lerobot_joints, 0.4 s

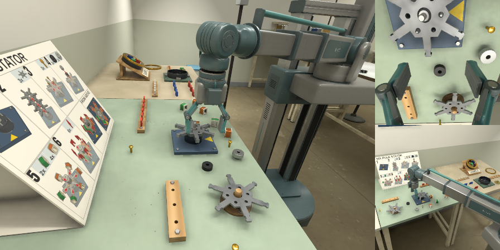R joints 61 93 138 159 0 -93 -61, 411 -664 936, 0 0 -100, 0 100 0, 79. Torso joints 636. Camera 885 -799 1204, -87 16 -47, 14 99 7
{"j1.pos": 61.4, "j2.pos": 92.9, "j3.pos": 137.9, "j4.pos": 158.6, "j5.pos": -0.2, "j6.pos": -92.9, "j7.pos": -61.2, "grip.pos": 83, "t1.pos": 636.4}

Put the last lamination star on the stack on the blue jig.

{"j1.pos": 53.8, "j2.pos": 91.8, "j3.pos": 156.4, "j4.pos": 176.4, "j5.pos": -0.1, "j6.pos": -91.9, "j7.pos": -53.6, "grip.pos": 83, "t1.pos": 636.4}
